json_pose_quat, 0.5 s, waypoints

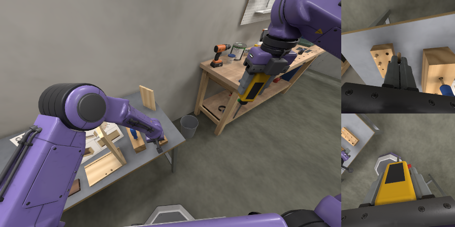R 433 -291 520, 0 0 -100, -12 -99 0, 46. L 505 52 101, 22 1 -97, -10 99 -1, 6. Base. Camera 130 -7 760, 67 -5 -74, -8 -100 0
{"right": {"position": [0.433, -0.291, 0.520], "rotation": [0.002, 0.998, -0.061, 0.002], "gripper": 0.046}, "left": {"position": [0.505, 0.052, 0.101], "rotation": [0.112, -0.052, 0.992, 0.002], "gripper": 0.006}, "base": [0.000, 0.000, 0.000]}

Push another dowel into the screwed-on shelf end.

{"right": {"position": [0.432, -0.291, 0.521], "rotation": [0.002, 0.998, -0.061, 0.003], "gripper": 0.036}, "left": {"position": [0.334, 0.167, 0.091], "rotation": [0.011, 0.163, 0.985, -0.052], "gripper": 0.000}}
